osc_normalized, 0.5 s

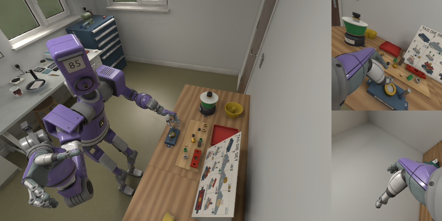R 409 -428 629, 97 20 16, 19 -98 8, 96, tips 15 -12 123, 21 106 124, 4 106 125, -13 107 122. L 479 194 86, 51 -62 -59, -77 -63 0, 17, tips 15 -24 125, 15 -69 125, 6 -43 71, -10 -40 66. Base. Camera 728 -493 1009, -28 63 -72, 94 34 -7

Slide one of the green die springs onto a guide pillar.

[0.000, 0.000, 0.000, 0.000, 0.000, 0.000, -1.00, 0.000, 0.000, 0.000, 0.000, 0.000, 0.000, 0.000, 0.000, 0.000, 0.000, 0.000, 0.000, 0.435, -0.406, -0.083, 0.117, 0.084, -0.244, 0.64, 0.000, 0.000, 0.000, 0.000, 0.000, 0.000, 0.001, 0.001, 0.014, 0.000, 0.000, 0.000, 0.000, 0.000, 0.000]
